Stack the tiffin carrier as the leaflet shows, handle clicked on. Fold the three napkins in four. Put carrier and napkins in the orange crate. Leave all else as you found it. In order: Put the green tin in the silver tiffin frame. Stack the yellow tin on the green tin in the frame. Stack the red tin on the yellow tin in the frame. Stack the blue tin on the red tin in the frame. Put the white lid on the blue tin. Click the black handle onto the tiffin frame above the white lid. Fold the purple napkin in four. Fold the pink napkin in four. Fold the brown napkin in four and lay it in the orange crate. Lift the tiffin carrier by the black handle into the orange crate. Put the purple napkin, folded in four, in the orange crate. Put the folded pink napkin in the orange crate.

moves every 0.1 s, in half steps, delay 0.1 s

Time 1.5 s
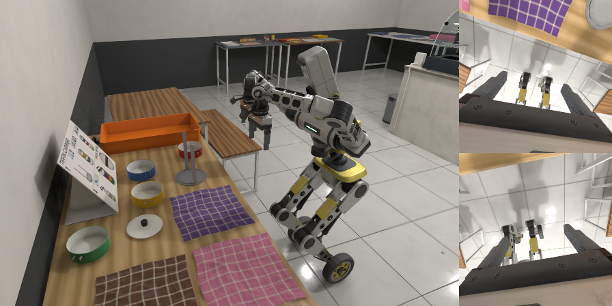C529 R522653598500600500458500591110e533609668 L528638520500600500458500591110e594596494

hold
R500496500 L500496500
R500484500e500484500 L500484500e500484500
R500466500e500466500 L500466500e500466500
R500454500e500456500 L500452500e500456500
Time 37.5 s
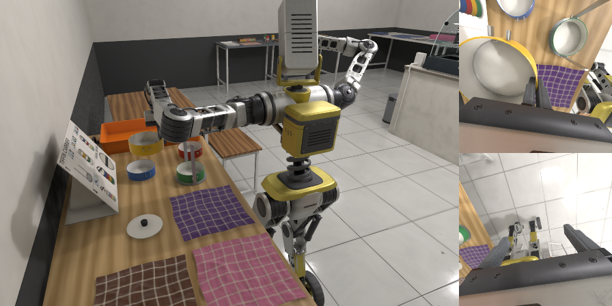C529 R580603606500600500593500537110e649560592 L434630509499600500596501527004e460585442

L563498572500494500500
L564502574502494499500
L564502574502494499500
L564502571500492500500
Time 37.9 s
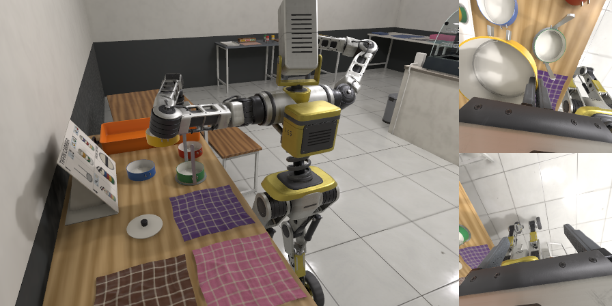C529 R580603606500600500593500537110e649560592 L447630524500600500595500531004e450586452

L564502571500492500500
L562502571502494499500
L555506563502494499500
L543512551500496500500
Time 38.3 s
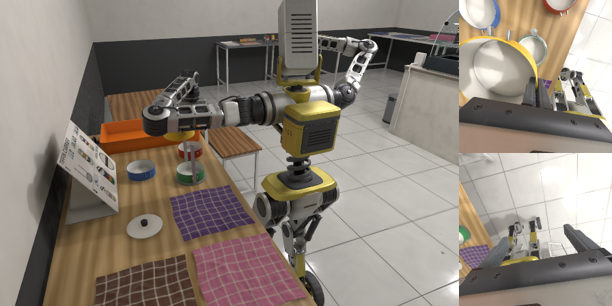C529 R580603606500600500593500537110e649560592 L460630540500600500593500536004e438593471

L530516536
L519516524
L509510511
L502504503
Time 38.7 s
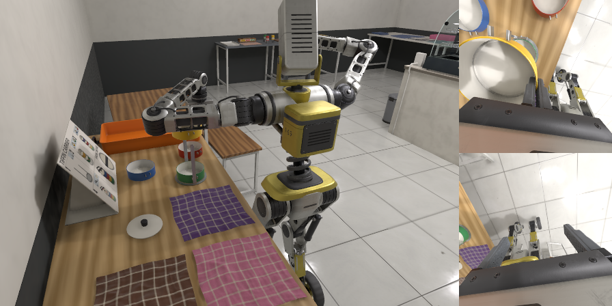C529 R580603606500600500593500537110e649560592 L466633547500600500593500537004e434599485

hold
hold
L501506497
L501512497
L501520497500502500500
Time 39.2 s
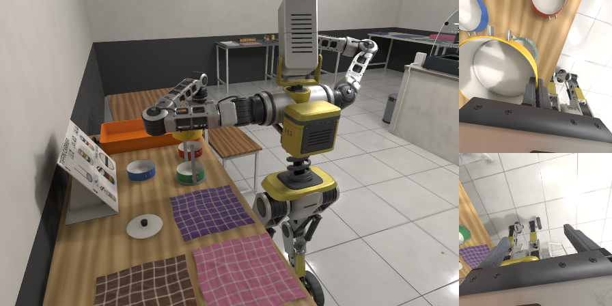C529 R580603606500600500593500537110e649560592 L466634547500600500593500537004e434599485

L500524500
L499528498
L500528500499500503500
L502528499
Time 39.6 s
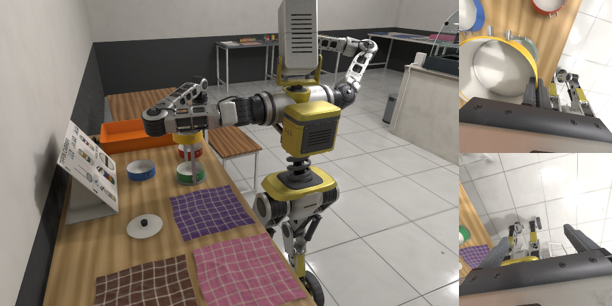C529 R580603606500600500593500537110e649560592 L466639546500600500593499536004e435599483

L502526499
L500522500
L500520500
L498530501
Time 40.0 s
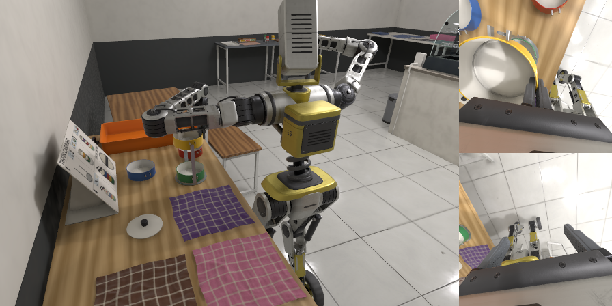C529 R580603606500600500593500537110e649560592 L467645546500600500593500536004e435600482

L499544498
L499552498
L500552500
L500552500
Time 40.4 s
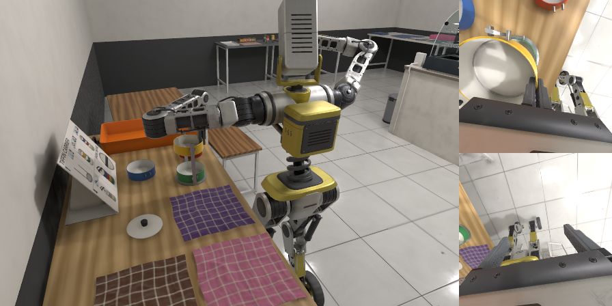C529 R580603606500600500593500537110e649560592 L466654546500600500593500536004e435601481

L500552500
L500552500
L500552500
L500552500
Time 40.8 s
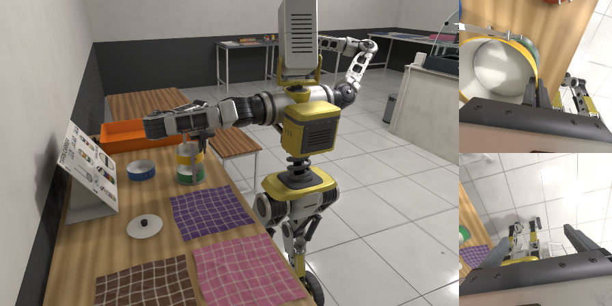C529 R580603606500600500593500537110e649560592 L466665546500600500593500536004e435603482

L500550500e498506508
L500538500e498504504
L498522501
hold
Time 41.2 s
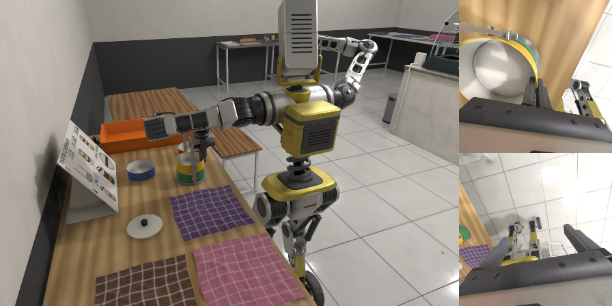C529 R580603606500600500593500537110e649560592 L466675546500600500593500536004e435605483

hold
hold
hold
L500500500500500500524
hold
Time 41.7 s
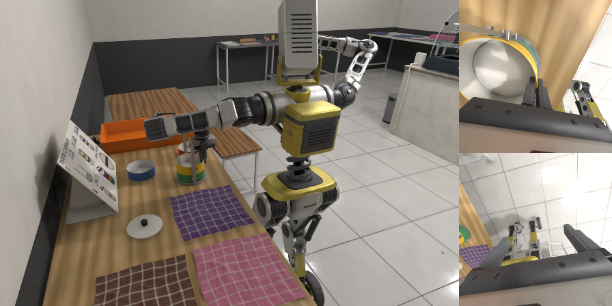C529 R580603606500600500593500537110e649560592 L466677546500600500593500536004e435606484

hold
hold
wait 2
L500486500
L500472500
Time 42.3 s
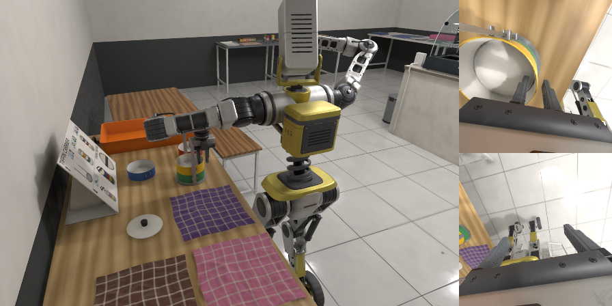C529 R580603606500600500593500537110e649560592 L466677546500600500593500536028e435606484

L500454500
L500440500500500500503
L500424500
L500412500
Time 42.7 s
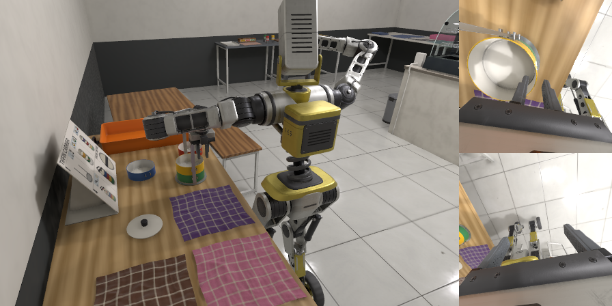C529 R580603606500600500593500537110e649560592 L466668546500600500593500536030e435603482

L500404500
L499404503
L499408510
L497416523499498498503
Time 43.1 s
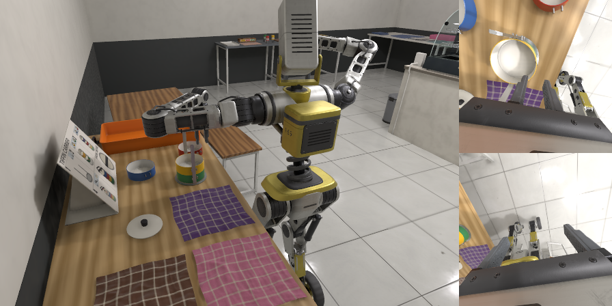C529 R580603606500600500593500537110e649560592 L466648547499600500593500536031e435600482

L492440551499490498500
L488470579500480500500e494522594
L487492593500476500500e500520595
L486502596500478500503e504508588
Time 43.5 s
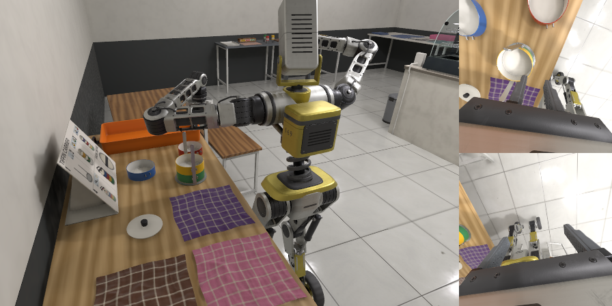C529 R580603606500600500593500537110e649560592 L465635556500600500590500543034e433602495

L486508596500478500500e509492583
L484508597501478502500e512490581
L484508597501478502500e515486574
L484508597501478502500e521488576
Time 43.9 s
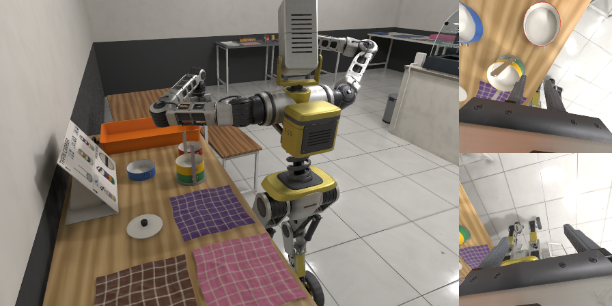C529 R580603606500600500593500537110e649560592 L462636574500600499583500555037e435602513

L484508597503478501500e526490577
L485516594503480501503
L485536582501482502500
L486558568501486502500
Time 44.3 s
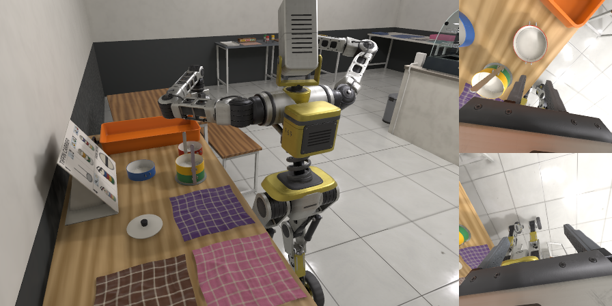C529 R580603606500600500593500537110e649560592 L458638597500600500572500569040e440600529

L489580545
L492594526502498499500
L494598513
L494596510
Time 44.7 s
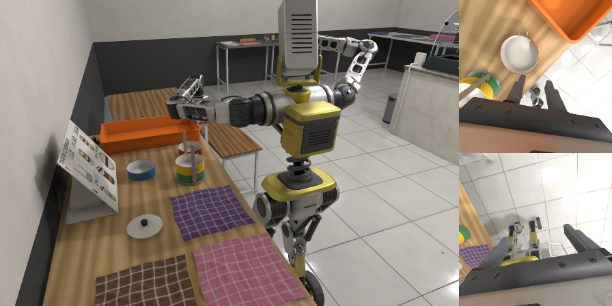C529 R580603606500600500593500537110e649560592 L456652607500600499568500573040e444606537

L496584509
L495570507
L496552505
L499536505e506510503
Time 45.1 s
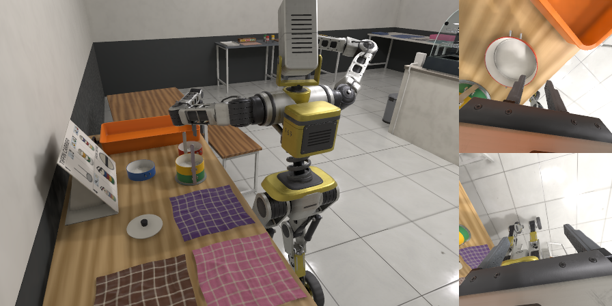C529 R580603606500600500593500537110e649560592 L455670609500600500568500574040e447614538

L499518503e503500505
hold
hold
hold
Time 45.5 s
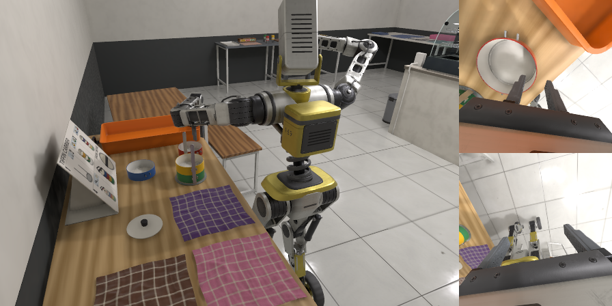C529 R580603606500600500593500537110e649560592 L455675610500600500568500573040e448615538

hold
Le497486502
Le494470506
Le494464506
Le496466505
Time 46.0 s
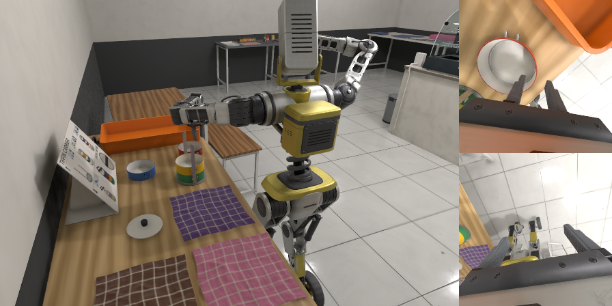C529 R580603606500600500593500537110e649560592 L455675610500600500568500573040e447612538

Le498462508
Le499464505
Le502468511
hold
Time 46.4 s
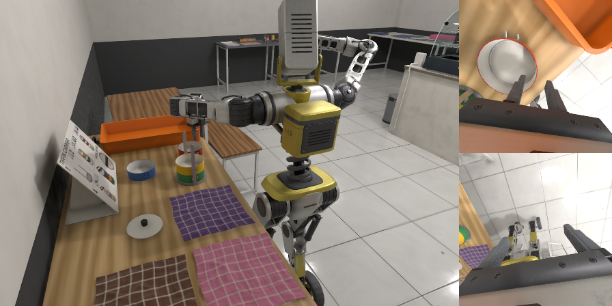C529 R580603606500600500593500537110e649560592 L455675610500600500568500574040e446604540

hold
hold
L498508501
L498518501501500502496
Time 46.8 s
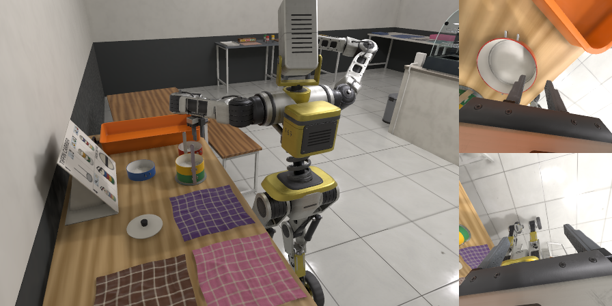C529 R580603606500600500593500537110e649560592 L455675610500600500568500573040e446602540

L500530500
L502540499
L501542502
L501540502500498500497
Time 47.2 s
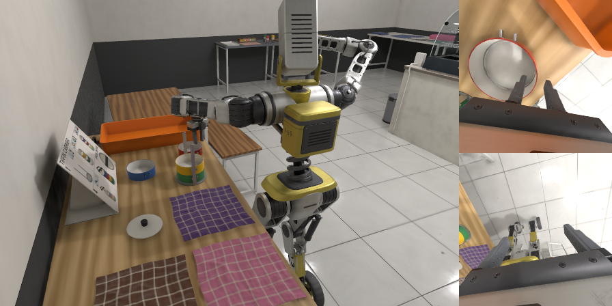C529 R580603606500600500593500537110e649560592 L455682610500600500568500573036e447605541

L499532503
L500526500500500500500
L500512500
L500504500
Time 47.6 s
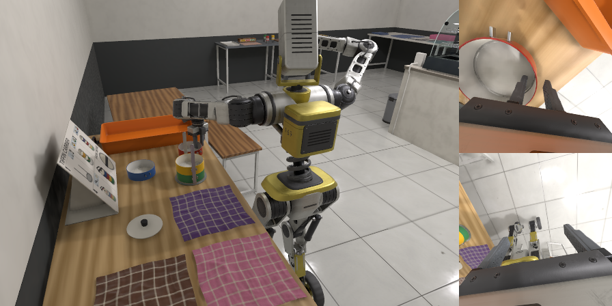C529 R580603606500600500593500537110e649560592 L455688610500600500567500574033e449609542

hold
hold
L500500500500500500467
hold
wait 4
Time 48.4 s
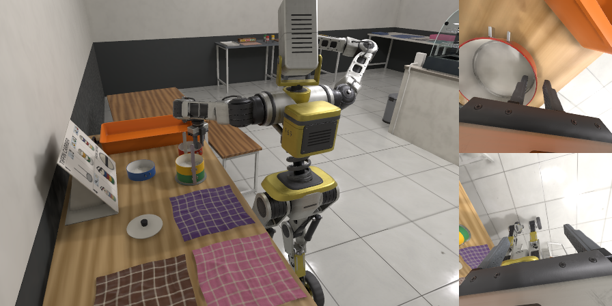C529 R580603606500600500593500537110e649560592 L455689610500600500568500574016e449609542

hold
hold
hold
hold
L500488500e498486501
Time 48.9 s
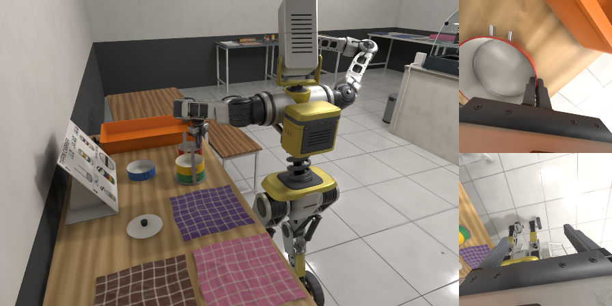C529 R580603606500600500593500537110e649560592 L455689610500600500567500574004e449609542

L500472500
L500454500
L501440497
L501422497
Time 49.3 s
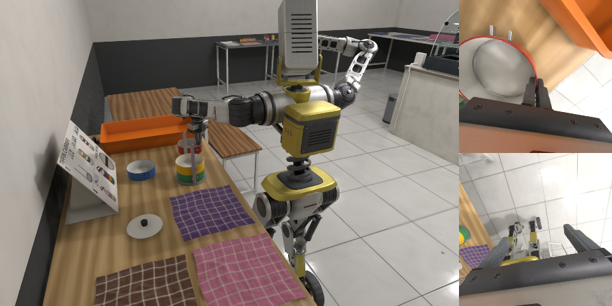C529 R580603606500600500593500537110e649560592 L455682610500600501567500574004e448606542

L502412499
L502406499
Re500500500 L501406497e493454492
L501406497e497450495
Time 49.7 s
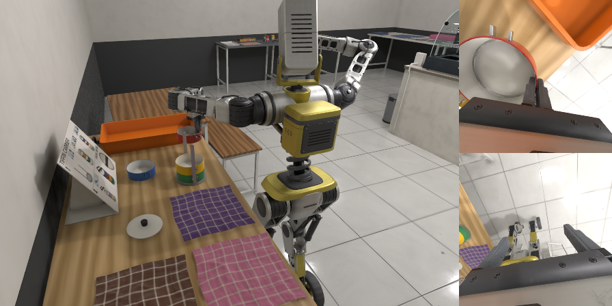C529 R580603606500600500593500537110e649560592 L455666610500600501567500574004e445598539

L501406497
L502408499
L501408495
L505414481498502501500
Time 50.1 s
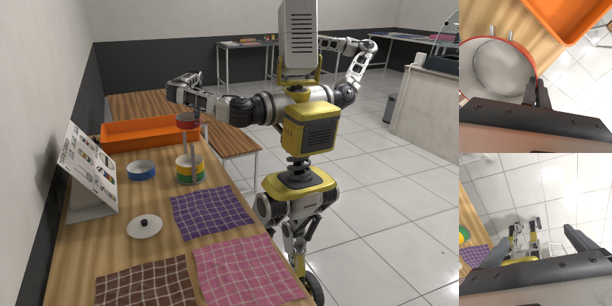C529 R580603606500600500593500537110e649560592 L455644609500600501567500574004e445589537

L507424461500506500500
L510448437500514500500
L513472419500520500500e469486430
L515490410497522499500
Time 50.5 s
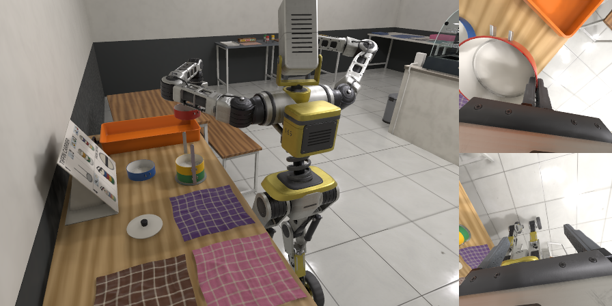C529 R580603606500600500593500537110e649560592 L457630599499600501573500569004e442583531

L517500409497520499500
L516504408497520499500
L516502408497520499500
L516502408500522500500
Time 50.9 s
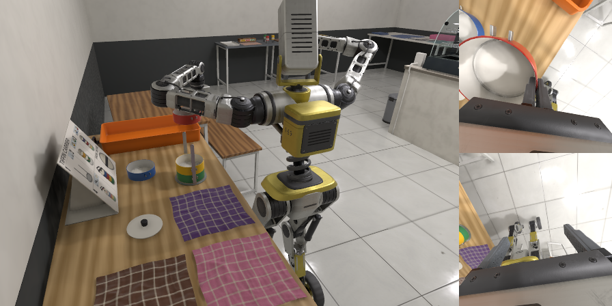C529 R580603606500600500593500537110e649560592 L461630580500600500582500557004e436584514

L516502408500522500500
L516502408497520499500
L515504410497520499500
L513508423500516500500
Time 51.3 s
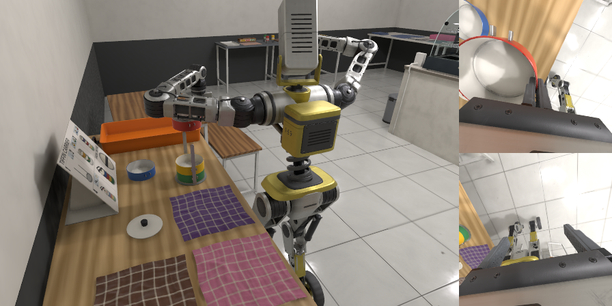C529 R580603606500600500593500537110e649560592 L464630560500600500590500544004e433588498

L511512436498512501500
L506516455497506499500
L505516472
L501512486
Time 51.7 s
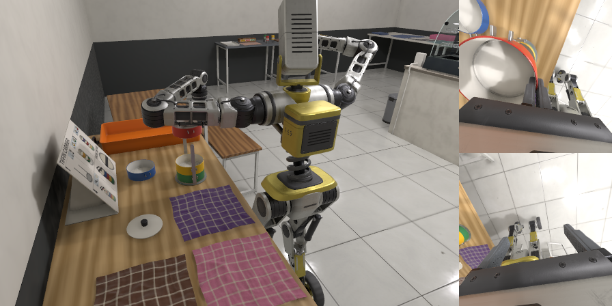C529 R580603606500600500593500537110e649560592 L466633548500600500593500537004e434591485

L500504496
hold
hold
L500504500
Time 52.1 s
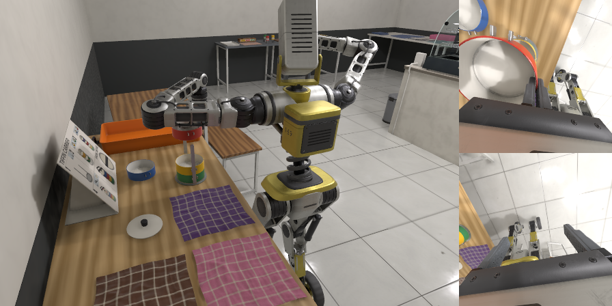C529 R580603606500600500593500537110e649560592 L466634547500600500593500537004e435592483

L500512500501498502500
L501520502
L501526502500498500500
L500528500
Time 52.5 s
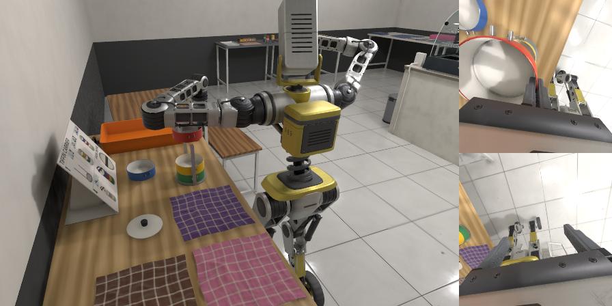C529 R580603606500600500593500537110e649560592 L466637547500600500592500538004e435593483

L499528498
L500528500
L500528500
L500522500
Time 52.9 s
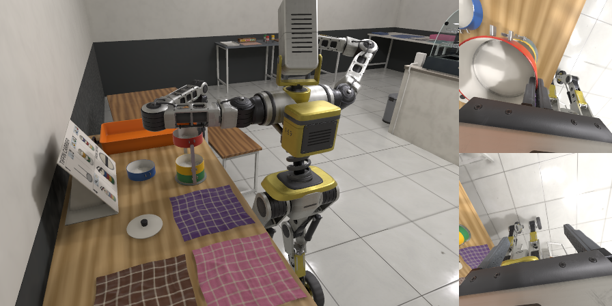C529 R580603606500600500593500537110e649560592 L466643547500600500592500539004e435594482

L500520500
L500532500
L500546500
L500554500
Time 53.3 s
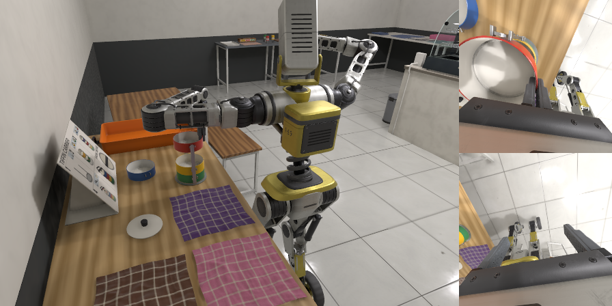C529 R580603606500600500593500537110e649560592 L466650547500600500592500539004e435595482

L500556500
L500556500
L499554498
L499540498
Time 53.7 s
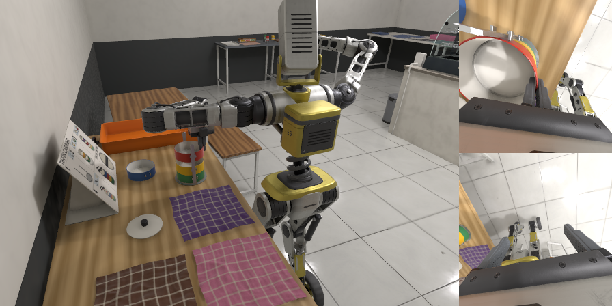C529 R580603606500600500593500537110e649560592 L466662547500600500592500539004e435597483

L500524500
L500510500499498503500
hold
L500498500500500500500
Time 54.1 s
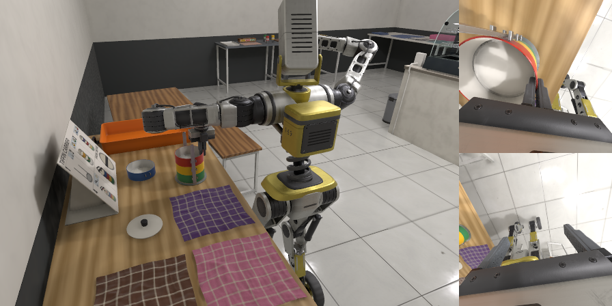C529 R580603606500600500593500537110e649560592 L466667547500600500592500539004e434598484

hold
hold
L500500500500500500524
hold
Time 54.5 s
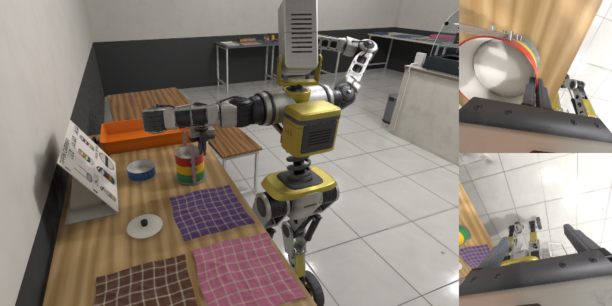C529 R580603606500600500593500537110e649560592 L466667547500600500592500539004e434598484

hold
hold
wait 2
L500486500
L500470500
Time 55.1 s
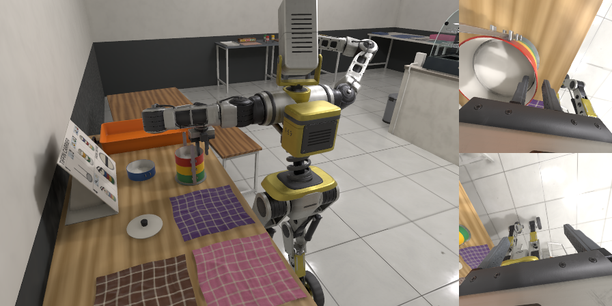C529 R580603606500600500593500537110e649560592 L466667547500600500592500539028e434598484

L500454500
L500440500500500500503
L500422500
L498410501
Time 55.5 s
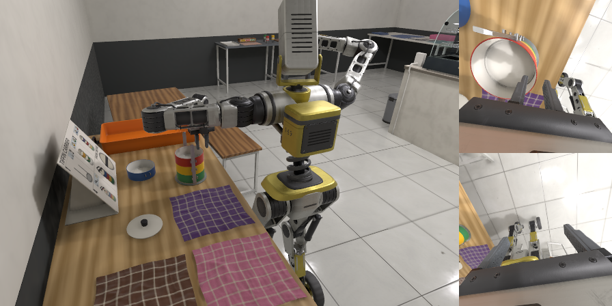C529 R580603606500600500593500537110e649560592 L466655547500600500592500539031e435596482

L488406503
L473412506500498500503
L446440510500492500500
L420470514497488499500
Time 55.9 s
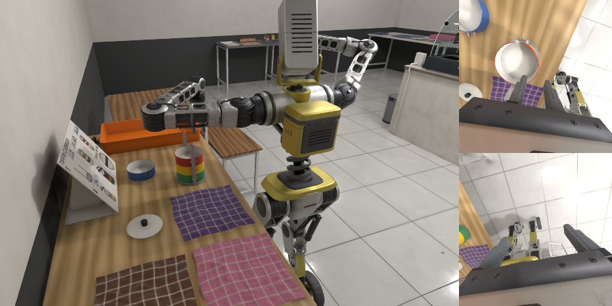C529 R580603606500600500593500537110e649560592 L462636548500600501592500540034e435594482

L407492515497486499500
L402500515500486500503
L402502515501486502500
Re502500499 L401502516501486502500e500492507
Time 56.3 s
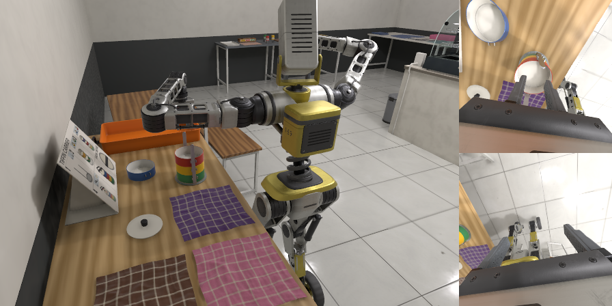C529 R580603606500600500593500537110e649560592 L445634550501600500588499548037e435594480

L402504518501486502500
L402502518501486502500
L403506517499486503500
L405512516499486503503
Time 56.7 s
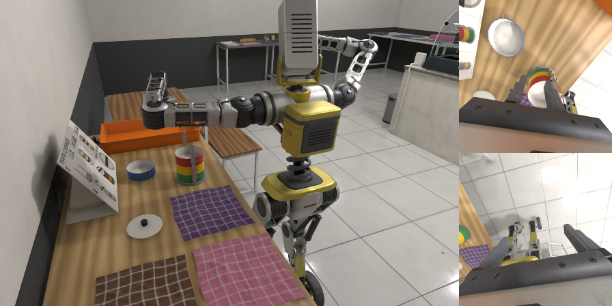C529 R580603606500600500593500537110e649560592 L424635554501600500582499557037e435593483

L420538514501490502500
L439564510501494502500
L464586505
L483596503
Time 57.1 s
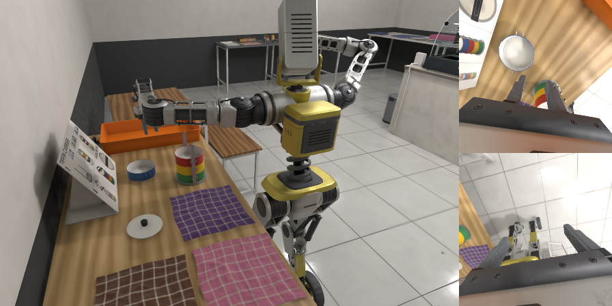C529 R580603606500600500593500537110e649560592 L406644556500600500578500563040e434593489

L492598502
L494596501
L496586500e498510513
L497570499e497508515
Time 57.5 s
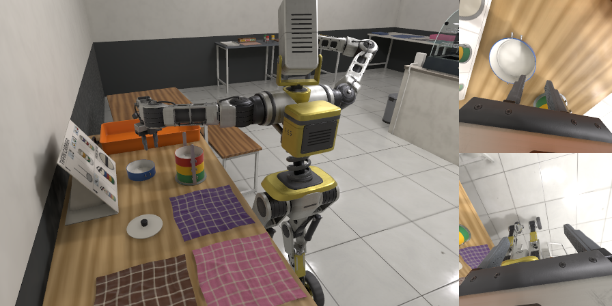C529 R580603606500600500593500537110e649560592 L405662557500600500578500563040e433597491

L497550499500498500500e500506512
L497536499
L498518501
L500508500
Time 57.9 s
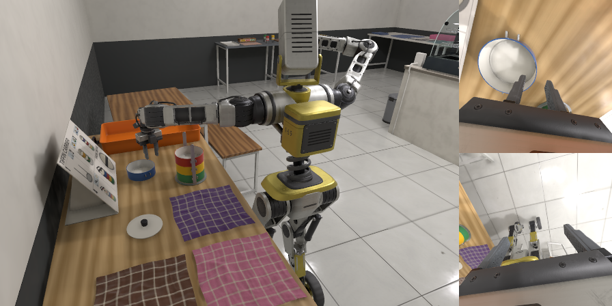C529 R580603606500600500593500537110e649560592 L404675556500600500577500564040e433598494

hold
hold
L500508500
L500518500500500500496
L500528500
